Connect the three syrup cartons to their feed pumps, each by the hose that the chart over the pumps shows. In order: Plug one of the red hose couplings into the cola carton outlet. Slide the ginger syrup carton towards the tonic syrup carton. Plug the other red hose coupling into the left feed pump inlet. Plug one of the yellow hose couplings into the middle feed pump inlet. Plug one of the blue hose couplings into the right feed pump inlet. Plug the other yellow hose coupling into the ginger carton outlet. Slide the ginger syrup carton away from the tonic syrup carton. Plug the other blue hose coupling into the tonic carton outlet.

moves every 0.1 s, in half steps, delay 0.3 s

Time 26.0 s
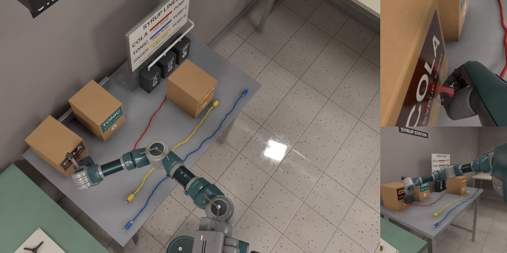C566 R405898376435575512557538573000t513550617i514576625m507545563r490543556l478542551e499836371

Rt499502498i499505499
Rt500502498i500504500
Rt500496500i500505500m500499502r500499501l500499501
Rt502483503i501502500m500499505r500499502
Rt503477504i501499500m500498507r500498506l500499504
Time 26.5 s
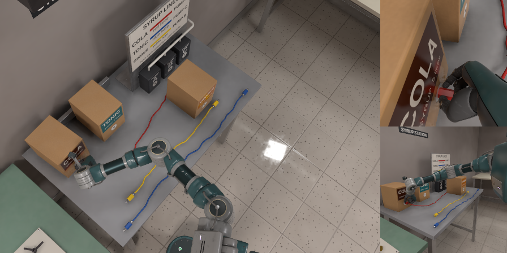C566 R406898377434574511556539573003t512544619i513578625m507545563r490543556l478542551e501836373

R504498498t503475504i501500500m500499507r500499504
R507484493t502485502i501502500m500500506r500499507l501499506
R511466493t502491501i501501500r500499505
R517448488t500498500i500498500r500499503l501499503
R525434485t500501500i500497500r500500502
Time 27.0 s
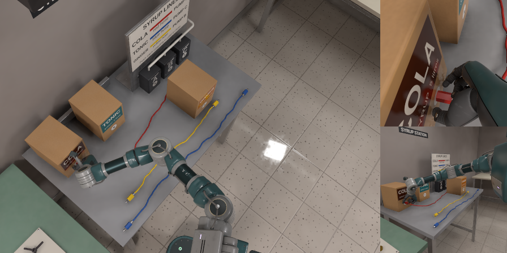C566 R408899378434574512556538573029t514518624i515580625m507543571r490541561l478540555e502836373

R528426479r500500501l500500501
R530422477t500502500
R529420475e512460517
R529418473e512462515
R529418473
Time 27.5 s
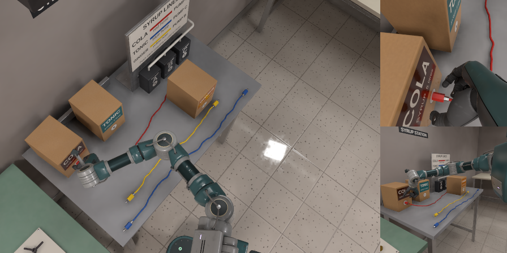C566 R413882374434574512556539573032t516514624i515579625m507544574r490540566l479539559e506831378

R529422473
R524432479
R518450484
R509472489
hold
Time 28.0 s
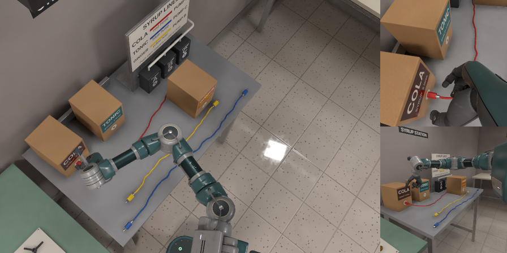C566 R421861368434574512556538574031t515515624i515579625m507544574r490540566l478539559e509821382

hold
hold
hold
hold
B500498500
B499495499
